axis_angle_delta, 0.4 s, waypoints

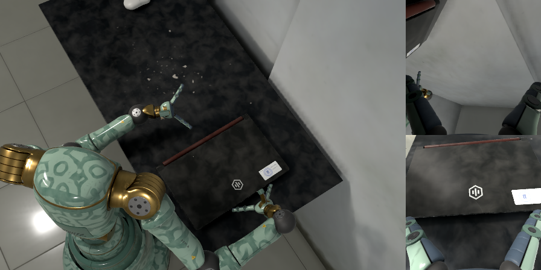R 190 -461 93, 50 53 -68, 73 -69 0, 83, tips 0 -73 79, 0 72 81. L 418 -208 149, 35 -92 18, 61 36 71, 83, tips 0 73 79, 0 -73 80. Camera -215 -310 1382, 40 3 -91, 23 -97 7

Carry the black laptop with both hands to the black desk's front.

right position: 0.1 0.0 -3.3; rotation: 0.90 -0.34 -0.28 0.7; thumb: 0.0 -0.1 0.0; index: 0.0 0.1 -0.1
left position: 0.0 0.0 -3.3; thumb: 0.0 0.0 0.0; index: 0.0 0.1 0.1
